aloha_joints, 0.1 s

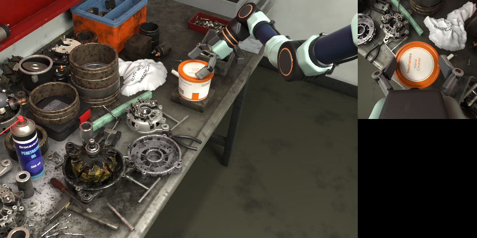R joints -37 35 51 44 -85 -90, 337 461 131, -39 58 -72, 83 56 0, 96. Torso joints 428. Base. Camera -717 126 900, 70 24 -67, 39 -92 7
[-0.652, 0.619, 0.891, 0.773, -1.484, -1.572, 1.00, 0.428, 0.000, 0.000, 0.000]

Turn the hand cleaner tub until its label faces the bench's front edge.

[-0.654, 0.447, 1.145, 0.788, -1.341, -1.328, 1.00, 0.428, 0.000, 0.000, 0.000]
